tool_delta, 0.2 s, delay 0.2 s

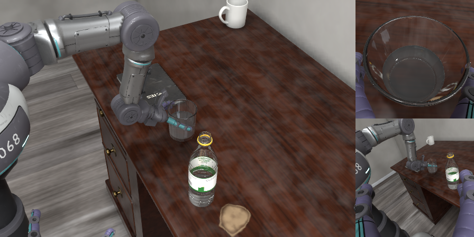R -136 468 299, 16 12 98, 95 23 -19, 83, tips 0 -50 96, 8 49 97, -8 49 97. L 6 763 834, 77 51 39, 46 -1 -89, 83, tips 0 55 94, 8 -54 94, -8 -54 94. Camera 829, 0 68 73, 100 0 0

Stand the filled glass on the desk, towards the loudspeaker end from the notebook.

R500500500 L510500439t500501500i500500500m500500500
